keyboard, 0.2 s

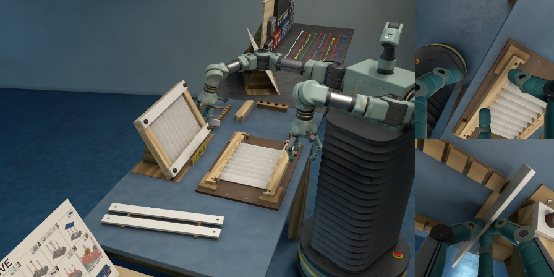R -26 1014 1965, -22 98 2, -36 -6 -93, 0, tips 0 -10 147, 6 5 145, -5 5 146. L 325 855 1377, 0 100 0, -79 0 -61, 68, tips 0 42 147, 37 -21 146, -36 -21 146. Base. Camera 1886, 0 50 87, 100 0 0

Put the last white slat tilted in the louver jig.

R> d1 r19 q1 z17
